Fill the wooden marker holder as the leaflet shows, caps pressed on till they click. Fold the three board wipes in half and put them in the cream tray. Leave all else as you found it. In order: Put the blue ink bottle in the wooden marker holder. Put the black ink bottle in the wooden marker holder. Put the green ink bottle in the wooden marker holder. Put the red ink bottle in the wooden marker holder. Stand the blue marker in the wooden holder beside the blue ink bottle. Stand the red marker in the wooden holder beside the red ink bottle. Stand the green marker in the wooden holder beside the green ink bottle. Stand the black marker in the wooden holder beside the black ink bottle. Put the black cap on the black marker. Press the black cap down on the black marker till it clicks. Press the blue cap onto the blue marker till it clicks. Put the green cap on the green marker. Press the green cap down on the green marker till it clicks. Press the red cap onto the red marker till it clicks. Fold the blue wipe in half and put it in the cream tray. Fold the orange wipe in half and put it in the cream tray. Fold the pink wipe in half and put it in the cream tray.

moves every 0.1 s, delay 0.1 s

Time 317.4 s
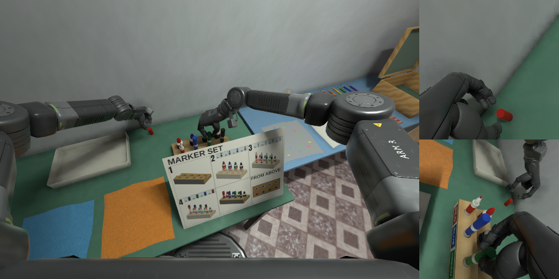C552 R501635361500600499401500514010t514533624i524556625m507561625r490543556l478542551e582563313 L424648389500600500496500400030t515476624i524431625m507431625r490459566l479461559e397559302 E500552

hold
R502503498
R502504498
Rt503516495m499494498
R502505499
hold
R502506498
R503506498
R503507498
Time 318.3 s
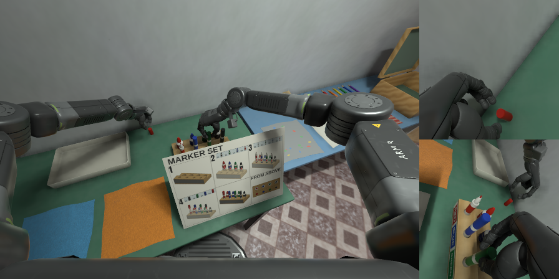C552 R501635362500600499401500514010t514533624i524556625m506561625r490543556l478542551e582564313 L424648390500600500496500400030t515476624i524431625m507431625r490459566l479461559e397559302 E500552

R503507498
R503508498
R502505499t500513496i499496499m500491497
R502505499
L501498499
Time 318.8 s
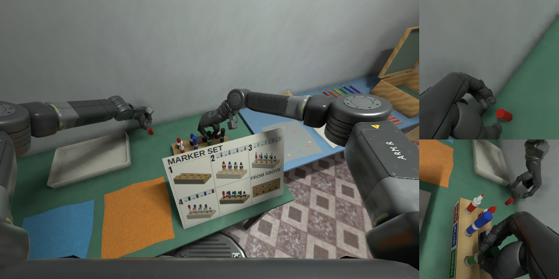C552 R501636361500600499401500514007t517535624i523553624m506562625r490543556l478542551e582565313 L424648389500600500496500400030t515476624i524431625m507431625r490459566l479461559e397559302 E500552

R502506499e498501500
Re497501501
R503506499t498513496i500498499
hold
R503506498
hold
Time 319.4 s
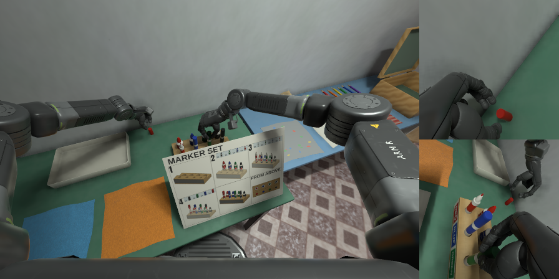C552 R501636362500600499401500514006t517535624i523552624m506562625r490543556l478542551e581564313 L424648390500600500496500400030t515476624i524431625m507431625r490459566l479461559e397559303 E500552

hold
R502504498t498507498i499499500m500495498
R502502498t500501500i500499500m500499500
R502501498t500499500i500501500m500501500
R502500498t500498500i500502500m500501500
Rt500498500i500503500m500502500
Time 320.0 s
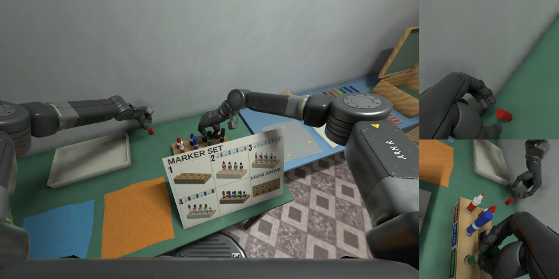C552 R502637361500600499401500514009t517534624i523553624m506563626r490543556l478542551e582564313 L424648389500600500496500400030t515476624i524431625m507431625r490459566l479461559e397559302 E500552

Rt500498500i500504500m500502500
R501498499t499492500i501513501m500508500r500499502l500499501
Ri500513501m500507500r500498506l501497503
Rt499494500i500511501m501504500r500499505l501498506
R501498499m501500500r500498504l501499504
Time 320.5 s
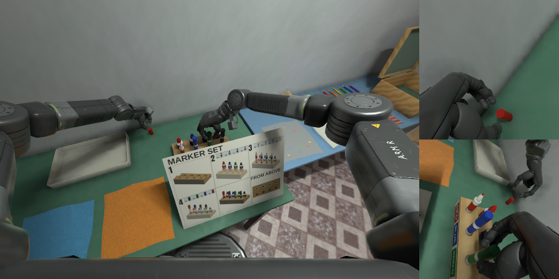C552 R502637361500600499401500514027t516526624i524566625m506571625r490541559l478540553e582564313 L424648389500600500496500400030t515476624i524431625m507431625r490459566l479461559e397559302 E500552

R500497499r500499505l500500502
R500496500m500499500r500499505l500500502
R500495500r500501503
R500495500r500500502
R500495500r500500501l500500502
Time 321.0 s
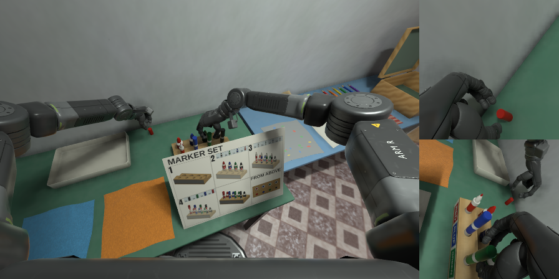C552 R501635361500600499401500514029t516525624i524569626m506569625r490540565l478540557e581563313 L424648389500600500496500400030t515476624i524431625m507431625r490459566l479461559e397559302 E500552

R500495500
hold
R500497499
Rl501499501
hold
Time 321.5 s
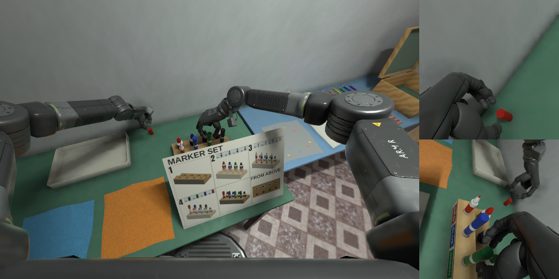C552 R501634362500600499401500514029t516525624i524569626m506569625r490540566l479539560e581563313 L424648389500600500496500400030t515476624i524431625m507431625r490459566l479461559e397559302 E500552

hold
Rt499504500i500494500m500495500
hold
R501499498i500494500m500495500
Rt500504501i500494500m500495500
Rt500503500i500494500m500495500
Rt500504500i500494500m500495500
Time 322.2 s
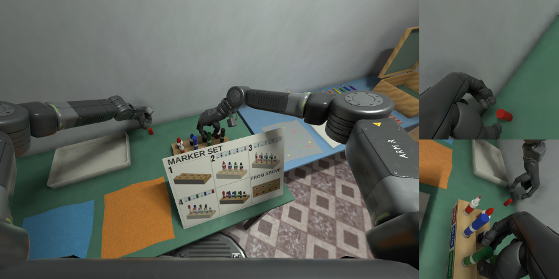C552 R501634362500600499401500514017t515529625i524561626m506563626r490540566l479539560e581563313 L424648389500600500496500400030t515476624i524431625m507431625r490459566l479461559e397559302 E500552

Rt500501500i500498500m500494500
Rm500494500
Rt501506499i499496499m500498499
Rt501513496i499493497m500497497r500500498l500500498
Rt501516495i499492497m500497497r500500497l501500497
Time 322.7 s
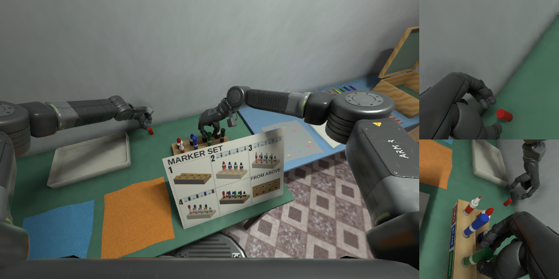C552 R501634362500600499401500514014t515529625i524558626m506558626r490540566l479539560e581563313 L424648389500600500496500400030t515476624i524431625m507431625r490459566l479461559e397559302 E500552

Rm499495498
Rt502514496i498492498m499493497r500500497l501500497
Rr500500497
R501499499t504513496i498491497m500493497l500500497
Rt504514496r500500497
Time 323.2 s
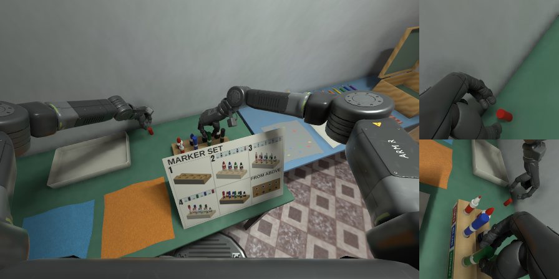C552 R501634362500600499401500514011t513532624i524557626m506559625r491540562l480539556e581563313 L424648389500600500496500400030t515476624i524431625m507431625r490459566l479461559e397559302 E500552

Rl500500498
Rt503515496i498491497r500500497l500501498
R501500499
R502502499m500493497r499501498
R502503498t504516495i497490496l500501499
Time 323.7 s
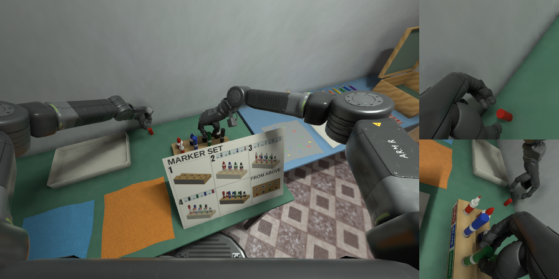C552 R501634362500600499401500514011t514532624i525557626m506558625r491540558l479540552e581563313 L424648389500600500496500400030t515476624i524431625m507431625r490459566l479461559e397559302 E500552

R502504498t504517495
R502505498t504518494i497489496m499492496r500501499l500501499
R503506499l500501499
R503507499m499492497r500502499
R503507498
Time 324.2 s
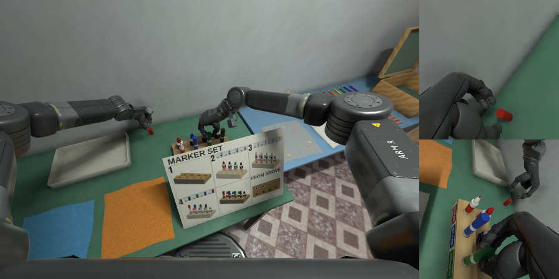C552 R501635362500600499401500514010t514532624i525557626m506558625r490541557l478541551e581564313 L424648390500600500496500400030t515476624i524431625m507431625r490459566l479461559e397559302 E500552

R503508497
R503510497
R504511498
R504511498
hold
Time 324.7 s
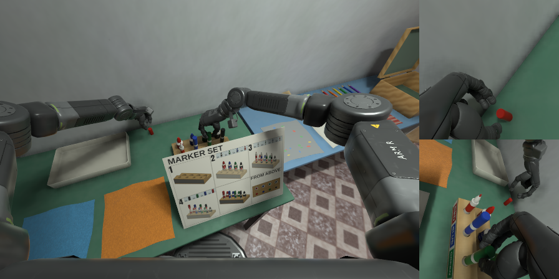C552 R501636363499600500401499514009t514532624i525557626m505557625r490542556l478542551e581564313 L424648390500600500496500400030t515476624i524431625m507431625r490459566l479461559e397559303 E500552

R503509497500500499500
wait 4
R503507497
R503506497
R503504497i496488496m501494498r500501499
R503502497
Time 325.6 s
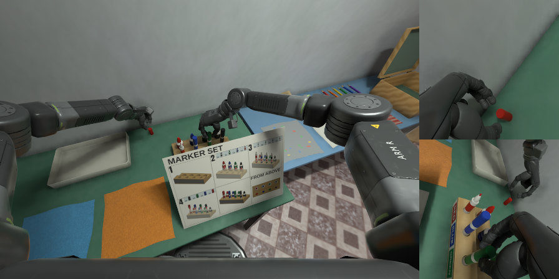C552 R501636362500600500401500514009t515532624i525557626m505557625r490542556l478542551e582564313 L424648390500600500496500400030t515476624i524431625m507431625r490459566l479461559e397559302 E500552

R502500497
R502499497
R501497498
R501495498e499495501
R501494498t503514496i498488496m500494497e498494502
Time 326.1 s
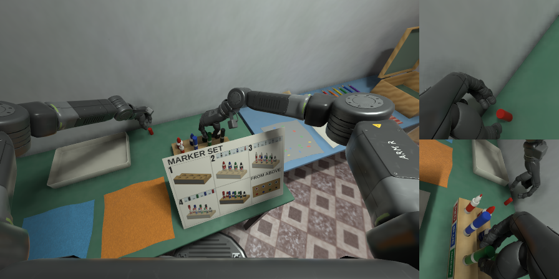C552 R502635362500600499401500514010t515532624i524558626m506558626r490543556l478542551e582563313 L424648389500600500496500400030t515476624i524431625m507431625r490459566l479461559e397559302 E500552

R501495498t502512497i498490496m500495498
R501497498i498489496
hold
R501498499m500496498
hold
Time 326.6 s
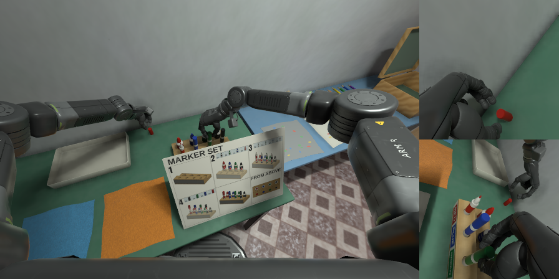C552 R502634361500600499401500514011t515531624i525557626m506558625r490543556l478542551e582562313 L424648389500600500496500400030t515476624i524431625m507431625r490459566l479461559e397559302 E500552

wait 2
R500499499
R500500499
R500501499
R500502500
hold
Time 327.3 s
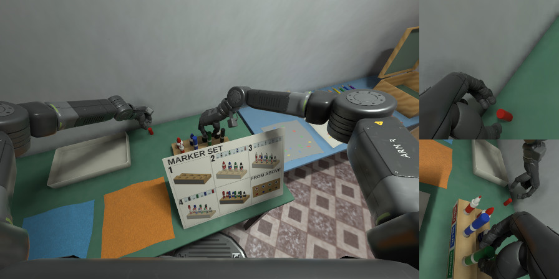C552 R501634361500600499401500514010t515532624i525557626m506558625r490543556l478542551e582562313 L424648389500600500496500400030t515476624i524431625m507431625r490459566l479461559e397559302 E500552

hold
hold
Rt502510497i498492497m500497498
Rt501503499i499497499m500499499
Rt500499500i500501500m500501500
Rt500499500i500502500m500501500
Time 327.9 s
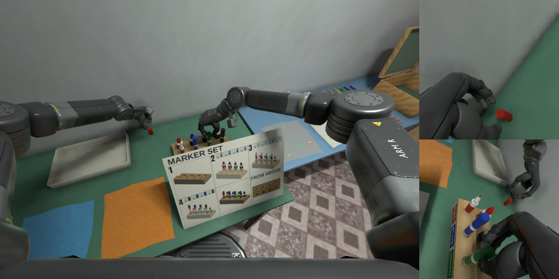C552 R501635362500600499401500514011t514531624i525557626m506558625r490543556l478542551e581562313 L424648389500600500496500400030t515476624i524431625m507431625r490459566l479461559e397559302 E500552

Rt500498500i500502500m500502500
Rt500498500i500502500m500503500
Rt500495500i500506499m500507500r500499501l500499501
Rt501493500i499511499m500510500r500499502l501497503
Rt501495500i499509499m500508500r500498506l500498505
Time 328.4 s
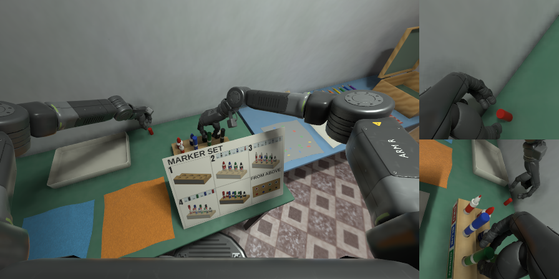C552 R501635362500600499401500514021t514527625i525562626m506563625r490542556l478541551e581562313 L424648389500600500496500400030t515476624i524431625m507431625r490459566l479461559e397559302 E500552

Rt501499500m500504500r500499504
Rt500501500l500500503
Rr500498503
Rr500498504l501500502
hold
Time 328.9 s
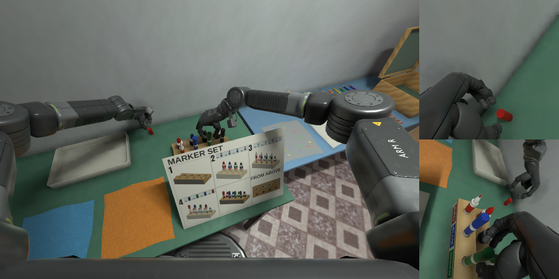C552 R501635362500600499401500514030t515524625i524570625m506569625r490539563l478539557e581562313 L424648389500600500496500400030t515476624i524431625m507431625r490459566l479461559e397559302 E500552

Rr500500502
Rr500501501l500500502
Rr500501501
Rr500501501
R501498499 L501499499t500498500i500501500
R501495499 L501500499t501494499i500503499m500503499r500500498l500499499
R501493499 L501501500t500499500i500501500m500501500r499500500l500499500
R501492499 L501501500t500501500i500499500
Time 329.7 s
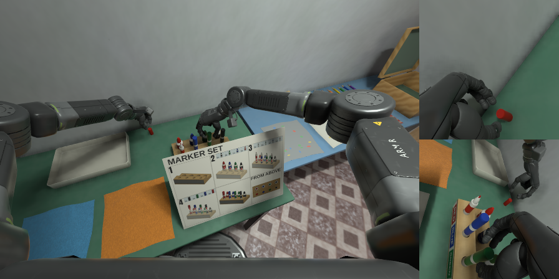C552 R501633362500600499401500514030t515524625i524570625m506569625r490540566l478539559e582562313 L424648389500600500496500400025t515472624i524433625m507432624r490459565l479461559e397560302 E500552

R501493498 L501501500t500503501r500500501l500500501
R501492498 L501501499
R501492499 L500501499
R501492499 L500501500
R501493499 L500501500
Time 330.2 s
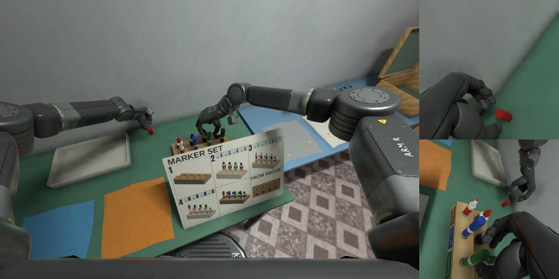C552 R501630362500600499401500514030t515524625i524570625m506569625r490540566l478539559e582560313 L424650390500600500496500400029t515475625i524431625m507432625r490459566l479461560e398561302 E500552

R501493499 L501501500
R501493499 L501501500
R501493499 L501501500
R501492499 L501501500
R501492499 L501501500
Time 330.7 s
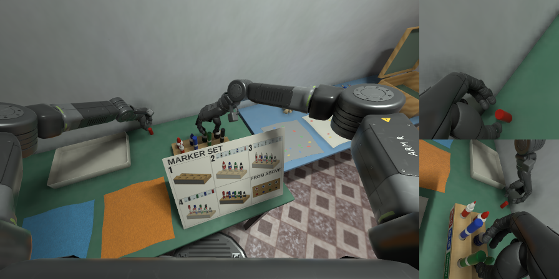C552 R501627362500600499401500514030t515524625i524570625m506569625r490540566l478539559e583559313 L423651391500600500496500400029t515475625i524431625m507432625r490459566l479461560e399562303 E500552

R501492499 L501501500
R501493499 L501501499
R501492499 L501501499
R502493499 L500501500
R502493499 L500501500
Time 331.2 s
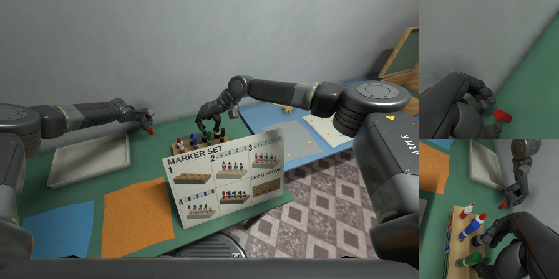C552 R501624362500600499401500514030t515524625i524570625m506569625r490540566l478539559e583557313 L423652391500600500496500400029t515475625i524431625m507432625r490459566l479461560e400563303 E500552

R503493500 L501502500
R503492500 L501502500
R503493501500501500500
R502493500 L501501499
R503493501e500495500 L501501499
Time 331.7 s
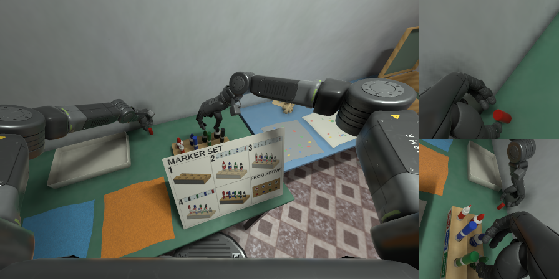C552 R502621362500600499401500515030t515524625i524570625m506569625r490540566l478539559e584556313 L423654392500600500496500400029t515475625i524431625m507432625r490459566l479461560e400564303 E500552

R503493501e500496500 L500502499
R504494501e500496500 L500502500
R504495501500501500500 L501502500
R505494502 L502501500
R505495502 L501501499
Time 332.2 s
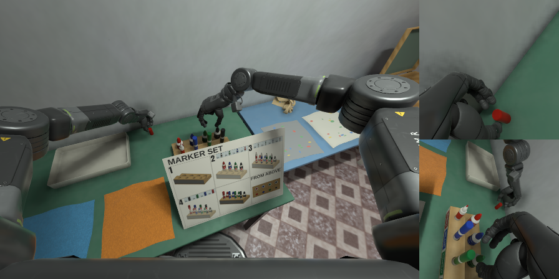C552 R503619363500600499401501516030t515524625i524570625m506569625r490540566l478539559e585554313 L423656392500600500496500400029t515475625i524431625m507432625r490459566l479461560e402565304 E500552

R505494502 L500501499
R504495502 L500501499
R504495502500501500500 L501502499
R505495502 L501502498
R505495503 L501502498
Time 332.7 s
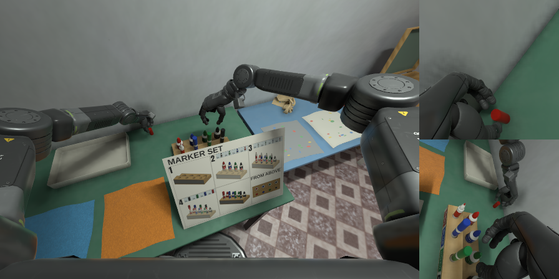C552 R505617365500600499401501517030t515524625i524570625m506569625r490540566l478539559e585553312 L423657392500600500496500400029t515475625i524431625m507432625r490459566l479461560e402566304 E500552

R505496502500501501500 L501501498
R505496502 L501501499
R505496502500501500500 L501501499
R505496503 L501501499
R505496503501501500500 L501501499
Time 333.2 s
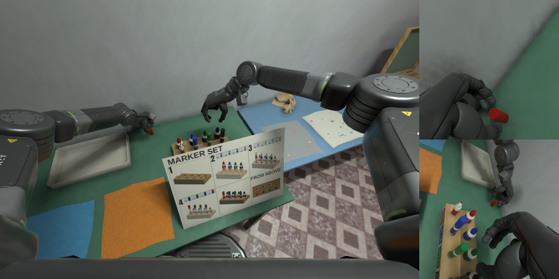C552 R507615367500600499402500518030t515524625i524570625m506569625r490540566l478539559e586553312 L423658392500600500496500400029t515475625i524431625m507432625r490459566l479461560e403567304 E500552

R505496502 L501501499
R505496502500501500500 L501501499
R506496502500501500500 L501501498
R506496503 L501501498
R505496503500501500500 L501501498
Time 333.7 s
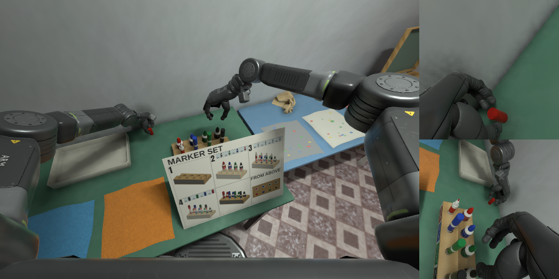C552 R509614368500600500402500520030t515524625i524570625m506569625r490540566l478539559e587552312 L423659392500600500496500400029t515475625i524431625m507432625r490459566l479461560e403568304 E500552

R505495503 L501501499
R505495502500501500500 L501501499
R505496502
R505496502 L501500498
R505496502500501500500 L501500498
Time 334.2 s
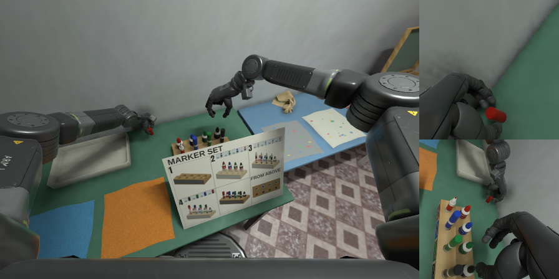C552 R511613370500600499402500521030t515524625i524570625m506569625r490540566l478539559e587552312 L423661392500600500496500400029t515475625i524431625m507432625r490459566l479461560e404569304 E500552

R505496502 L501501499
R505496503
R505496503500501500500
R505496502 L500499498
R505496502501501500500
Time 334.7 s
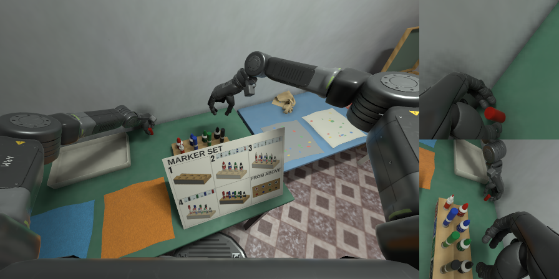C552 R514611372500600499403500522030t515524625i524570625m506569625r490540566l478539559e588552311 L423661392500600500496500400029t515475625i524431625m507432625r490459566l479461560e404570304 E500552

R505496502
R505496502500501500500 L501499498
R505496503
R505495503500501500500 L501499499
R504496502 L501499499
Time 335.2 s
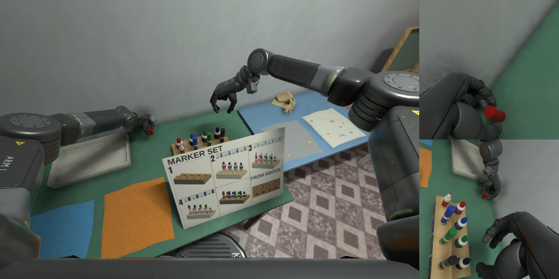C552 R516610374500600499403500524030t515524625i524570625m506569625r490540566l478539559e588551311 L423662392500600500496500400029t515475625i524431625m507432625r490459566l479461560e404570304 E500552

R505496502
R505496502500501500500
R505496503
R505496503
R505496502500501500500
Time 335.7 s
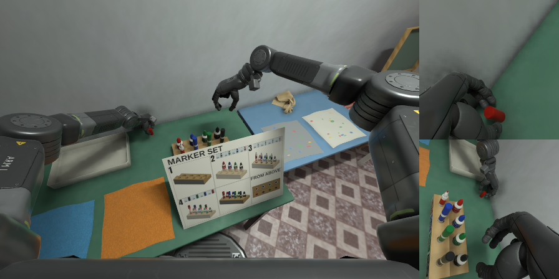C552 R518608376500600500403500525030t515524625i524570625m506569625r490540566l478539559e588551311 L423662392500600500496500400029t515475625i524431625m507432625r490459566l479461560e404570304 E500552

R505496502e500497501
R505495502501501500500e500496500
R504496502e499498500
Re499500500
hold
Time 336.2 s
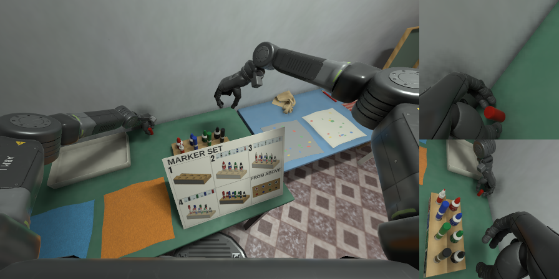C552 R519607377500600500403500526030t515524625i524570625m506569625r490540566l478539559e589550311 L423662392500600500496500400029t515475625i524431625m507432625r490459566l479461560e404570304 E500552

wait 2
Lt500494500i500504500m500504500
hold
Lt500494500i500504500m500504500
Lt500495500i500504500m500504500
Lt500495500i500504500m500504500
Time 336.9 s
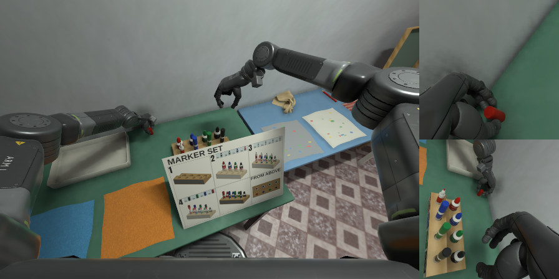C552 R519607377500600500403500526030t515524625i524570625m506569625r490540566l478539559e588549311 L423662392500600500496500400019t515469625i524435625m507436625r490459566l479461560e404570304 E500552

Lt500495500i500504500m500504500
Lt500500499i500504500m500499500
Lt500497499i500501500m500501500
Lt500491497i499502499m499503499r500500499l500500499
Lt501485496i499504498m499506498r500500497l500500497
